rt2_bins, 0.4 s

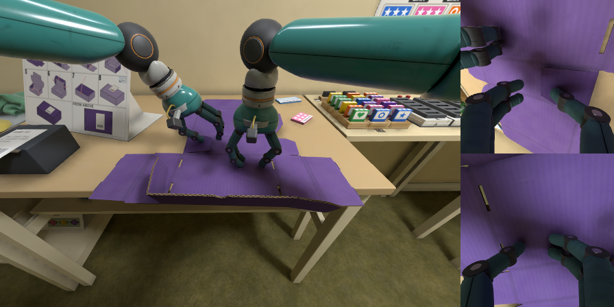R 502 -51 778, 1 0 -100, 16 99 0, 34, tips 0 -27 144, 12 25 145, -12 23 145. L 579 59 804, 22 -44 -87, 15 90 -41, 38, tips 0 28 145, 12 -28 147, -12 -28 147. Base. Head 0 38. Camera 192 0 1043, 79 0 -62, 0 -100 0

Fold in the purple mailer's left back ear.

0 125 121 149 133 128 129 255 128 151 118 128 110 122 128 110 122 106 131 154 128 129 130 206 128 123 128 128 133 128 128 133 128 128 128 128 128 128
